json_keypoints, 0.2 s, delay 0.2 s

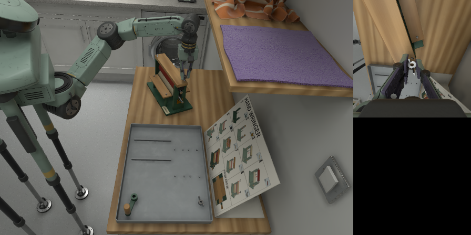R 782 27 231, 0 0 -100, 97 -23 0, 16. Base. Camera 371 -829 890, 29 64 -71, 93 -35 7
{"arm": {"points": [782.9, 27.2, 351.2, 764.9, 31.5, 231.3, 800.1, 23.1, 231.1]}, "base": [0.0, 0.0, 0.000]}

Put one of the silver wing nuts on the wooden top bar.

{"arm": {"points": [783.1, 27.6, 341.8, 772.9, 30.0, 221.8, 792.4, 25.3, 221.7]}, "base": [-0.1, 0.2, 0.000]}
